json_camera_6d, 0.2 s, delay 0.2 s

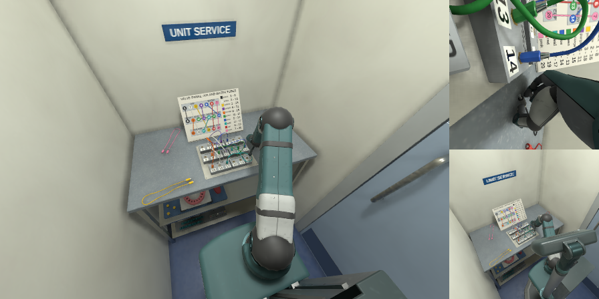R 213 -41 1047, 50 33 80, -52 -62 58, 11, tips 17 28 107, 17 66 108, 6 44 74. Base. Head -19 47. Camera 740, 0 -68 -73
{"arm": {"position": [0.213, -0.041, 1.047], "rotation": [-0.690, 0.710, 0.141, -0.524, -0.624, 0.579], "gripper": 0.011, "thumb": [0.017, 0.028, 0.107], "index": [0.017, 0.066, 0.108], "middle": [0.006, 0.044, 0.074]}, "base": [0.000, 0.000, 0.000], "head": [-0.327, 0.820]}

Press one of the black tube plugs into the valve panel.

{"arm": {"position": [0.214, -0.041, 1.047], "rotation": [-0.690, 0.710, 0.141, -0.523, -0.624, 0.580], "gripper": 0.003, "thumb": [0.017, 0.033, 0.106], "index": [0.018, 0.058, 0.108], "middle": [0.006, 0.044, 0.074]}, "base": [0.000, 0.000, 0.000], "head": [-0.327, 0.820]}
